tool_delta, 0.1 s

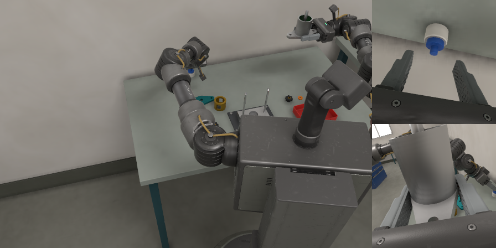R 439 816 1213, -97 0 -23, -23 0 97, 58. L -11 1097 1370, -14 77 62, -98 0 -22, 57. Base. Camera 1172, -3 74 67, 100 4 0

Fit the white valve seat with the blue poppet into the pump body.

R502499500500500500491 L500500499
